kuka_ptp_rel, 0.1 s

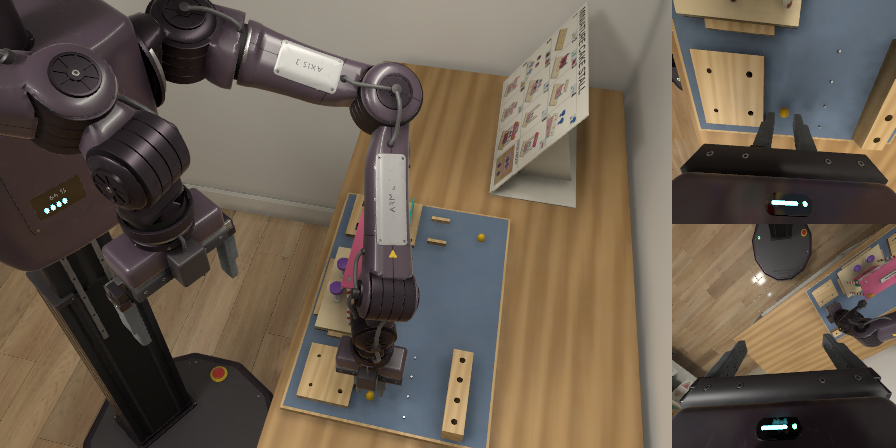R joints 162 10 -127 113 -40 57 -164, 376 -15 520, 0 0 -100, 0 100 0, 110. L joints 68 41 -108 84 -55 -14 73, 444 223 54, 0 0 -100, 86 51 0, 26. Torso joints 894. Base. Camera 783 -181 1114, -46 45 -76, 72 70 -2

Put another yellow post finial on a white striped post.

R: PTP_REL {A1 0.04, A2 -0.01, A3 0.00, A4 -0.04, A5 -0.01, A6 0.07, A7 -0.03}
L: PTP_REL {A1 0.12, A2 -0.53, A3 -0.97, A4 -0.68, A5 0.85, A6 0.40, A7 0.04}
